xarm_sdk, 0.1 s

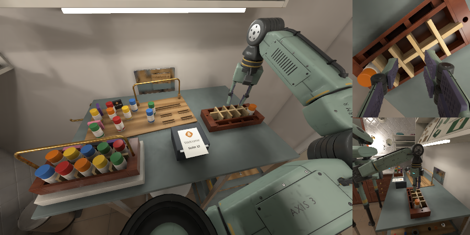R 632 -331 120, 1 -1 -100, 52 85 0, 39. Base. Head -8 43. Camera 238 -11 419, 72 -10 -68, -13 -99 0
arm.set_servo_cartesian([631.7, -331.0, 119.9, -180.0, 0.7, 148.5])
arm.set_gripper_position(276)
base.move(0.0, 0.0, 0.0)
head.move(-7.7, 43.1)

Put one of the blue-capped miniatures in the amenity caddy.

arm.set_servo_cartesian([636.1, -276.9, 120.2, -180.1, 0.2, 155.2])
base.move(0.0, -0.1, 0.0)
